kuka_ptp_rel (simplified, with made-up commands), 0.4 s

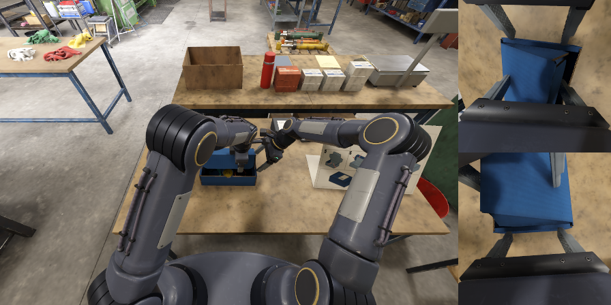R joints 14 50 15 83 -3 48 -93, 546 -133 86, 1 50 -87, 100 0 2, 89. L joints -45 57 -22 82 -9 41 -53, 534 -48 113, 25 0 -97, -97 0 -25, 95. Torso joints 527. Base. Head 0 50. Camera 46 -2 736, 64 0 -77, 0 -100 0

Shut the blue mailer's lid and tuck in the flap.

R: GRIP(89.6)
L: PTP_REL {A1 1.96, A2 0.14, A3 2.03, A4 -1.46, A5 0.96, A6 3.70, A7 -2.18}
L: GRIP(88.4)
